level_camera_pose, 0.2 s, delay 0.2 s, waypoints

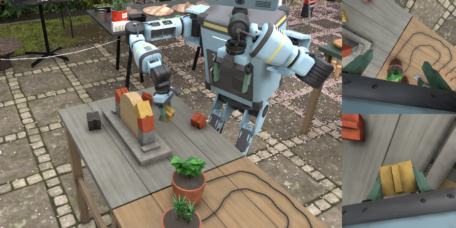R 10 849 1286, 17 98 -7, -40 0 -92, 55. L 231 552 1054, 0 100 0, 75 0 -66, 110. Base. Camera 1771, 2 55 84, 100 -3 0
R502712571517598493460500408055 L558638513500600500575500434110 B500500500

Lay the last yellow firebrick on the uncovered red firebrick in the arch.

R481690586498600502433500426045
